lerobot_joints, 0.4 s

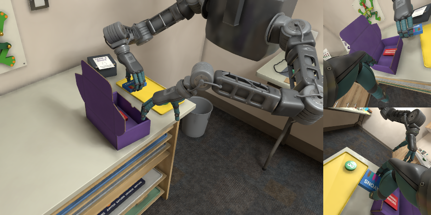R joints 40 36 -32 101 83 -92 -50, 495 -150 935, 0 1 -100, -5 100 1, 52, tips 15 12 125, 21 79 125, 4 79 125, -13 79 122. L joints 64 44 -65 104 68 -61 8, 566 91 956, 3 -4 -100, -68 73 -5, 96, tips 15 12 123, 21 -104 125, 4 -106 126, -12 -107 122. Torso joints 316. Base. Camera 1106 613 1577, -57 -55 -61, -73 67 8
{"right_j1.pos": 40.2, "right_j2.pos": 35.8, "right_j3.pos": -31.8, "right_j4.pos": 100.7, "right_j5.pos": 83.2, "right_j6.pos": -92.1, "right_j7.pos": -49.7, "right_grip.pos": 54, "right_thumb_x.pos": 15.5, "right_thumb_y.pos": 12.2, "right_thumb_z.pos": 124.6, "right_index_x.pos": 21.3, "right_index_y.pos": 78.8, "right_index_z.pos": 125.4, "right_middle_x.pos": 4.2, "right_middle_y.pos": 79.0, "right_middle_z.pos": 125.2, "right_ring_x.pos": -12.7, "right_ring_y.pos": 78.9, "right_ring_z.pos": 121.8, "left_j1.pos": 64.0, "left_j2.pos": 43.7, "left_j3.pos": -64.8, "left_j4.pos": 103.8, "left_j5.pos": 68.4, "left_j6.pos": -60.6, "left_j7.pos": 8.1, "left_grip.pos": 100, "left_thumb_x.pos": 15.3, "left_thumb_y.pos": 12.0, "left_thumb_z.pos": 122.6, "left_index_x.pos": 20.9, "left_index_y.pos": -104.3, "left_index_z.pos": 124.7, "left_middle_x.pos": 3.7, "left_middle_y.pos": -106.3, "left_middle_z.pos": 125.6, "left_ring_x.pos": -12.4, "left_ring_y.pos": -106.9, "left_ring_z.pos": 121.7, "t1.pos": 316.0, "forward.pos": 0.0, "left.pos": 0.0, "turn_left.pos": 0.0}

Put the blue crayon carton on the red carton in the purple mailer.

{"right_j1.pos": 51.8, "right_j2.pos": 24.9, "right_j3.pos": -36.1, "right_j4.pos": 78.4, "right_j5.pos": 78.2, "right_j6.pos": -90.2, "right_j7.pos": -55.3, "right_grip.pos": 38, "right_thumb_x.pos": 15.4, "right_thumb_y.pos": 23.8, "right_thumb_z.pos": 123.6, "right_index_x.pos": 21.1, "right_index_y.pos": 71.6, "right_index_z.pos": 124.6, "right_middle_x.pos": 4.3, "right_middle_y.pos": 74.9, "right_middle_z.pos": 124.4, "right_ring_x.pos": -12.5, "right_ring_y.pos": 77.3, "right_ring_z.pos": 121.6, "left_j1.pos": 64.0, "left_j2.pos": 43.7, "left_j3.pos": -64.7, "left_j4.pos": 103.8, "left_j5.pos": 68.5, "left_j6.pos": -60.6, "left_j7.pos": 8.1, "left_grip.pos": 100, "left_thumb_x.pos": 15.4, "left_thumb_y.pos": 11.3, "left_thumb_z.pos": 122.7, "left_index_x.pos": 21.4, "left_index_y.pos": -105.8, "left_index_z.pos": 124.1, "left_middle_x.pos": 3.7, "left_middle_y.pos": -106.5, "left_middle_z.pos": 125.6, "left_ring_x.pos": -12.8, "left_ring_y.pos": -106.7, "left_ring_z.pos": 121.4, "t1.pos": 316.0, "forward.pos": 0.0, "left.pos": 0.0, "turn_left.pos": 0.0}
